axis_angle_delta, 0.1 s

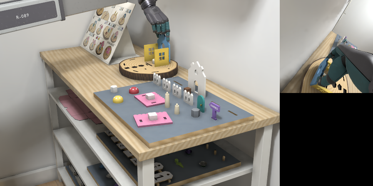R 838 37 143, 18 2 -98, 0 -100 -2, 39, tips 14 3 122, 14 83 123, 7 33 70, -8 29 64, -17 31 57. Base. Camera 16 -1348 505, 42 83 -36, 89 -46 -3

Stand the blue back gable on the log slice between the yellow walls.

position: 0.0 -0.1 -0.3; gripper: 2.4; thumb: 0.2 3.1 -0.4; index: 0.3 -3.0 -0.4; middle: 0.0 0.0 -0.1; ring: 0.0 0.0 -0.1; little: 0.0 0.0 0.1
base: 0.0 0.0 0.0
